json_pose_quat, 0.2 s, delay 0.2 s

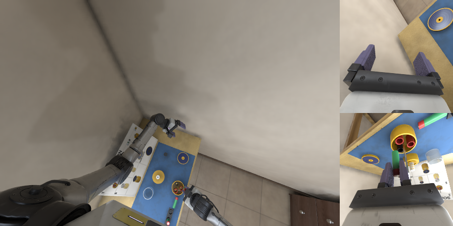R 140 -116 140, 14 40 -90, -94 33 0, 17. L 460 51 209, 7 -80 -59, -56 46 -69, 94. Base. Camera 216 21 1013, 39 15 -91, 35 -94 0
{"right": {"position": [0.140, -0.116, 0.140], "rotation": [0.178, -0.563, 0.797, 0.128], "gripper": 0.017}, "left": {"position": [0.460, 0.051, 0.209], "rotation": [0.102, 0.275, -0.849, 0.440], "gripper": 0.094}, "base": [0.000, 0.000, 0.000]}

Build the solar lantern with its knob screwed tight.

{"right": {"position": [0.127, -0.107, 0.107], "rotation": [0.175, -0.568, 0.794, 0.130], "gripper": 0.000}}
